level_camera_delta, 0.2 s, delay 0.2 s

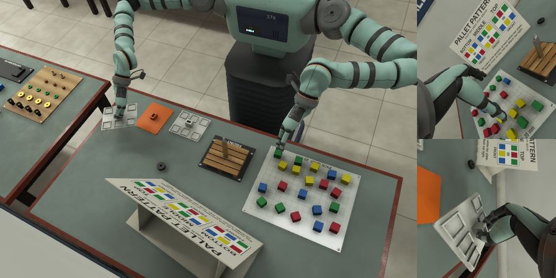R -441 899 749, -49 87 -6, 13 0 -99, 13, tips 14 26 104, 17 52 105, 4 52 105. L 155 804 535, 0 100 0, 61 0 80, 81, tips 13 10 103, 18 -89 104, 3 -90 105. Base. Camera 1008, -9 83 56, 99 11 0

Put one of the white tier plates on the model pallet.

R551489475500509500487t502526489i499484494m500491496 L510523454505507506478t500485501i500516501m500516500 B500500500
